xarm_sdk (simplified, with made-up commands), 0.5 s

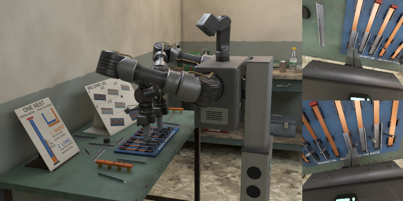R 378 -34 59, 0 0 -100, 6 -100 0, 0. L 366 163 75, 0 0 -100, 6 -100 0, 0. Base. Camera -287 1607 655, 38 -89 -24, -92 -39 -3
right.set_servo_cartesian([378.0, -34.3, 59.4, -179.9, 0.0, 3.3])
right.set_gripper_position(1)
left.set_servo_cartesian([366.2, 163.4, 75.2, -179.9, 0.2, 3.3])
left.set_gripper_position(1)
base.move(0.0, 0.0, 0.0)

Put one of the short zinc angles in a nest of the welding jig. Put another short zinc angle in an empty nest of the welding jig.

right.set_servo_cartesian([378.2, -34.6, 52.4, -179.8, -0.1, 3.4])
left.set_servo_cartesian([365.8, 163.8, 52.1, -179.9, 0.3, 3.2])
